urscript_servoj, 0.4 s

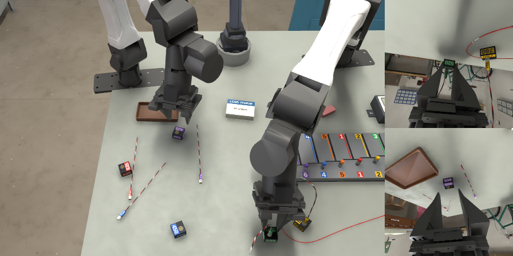R joints 36 -14 132 50 109 57, 258 -182 53, 35 -15 -93, 40 92 0, 42. L joints 39 50 57 36 109 22, 539 -38 43, 64 -11 -76, 18 98 1, 24. Camera 786 -217 692, -61 8 -79, 13 99 -1
servoj([0.6256, -0.2360, 2.2956, 0.8782, 1.9037, 0.9983]) # right
rq_move(113) # right
servoj([0.6805, 0.8706, 1.0000, 0.6301, 1.8968, 0.3863]) # left
rq_move(174) # left

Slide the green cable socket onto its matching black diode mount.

servoj([0.6700, 0.9113, 0.9924, 0.6403, 1.9442, 0.4697]) # left
rq_move(113) # left
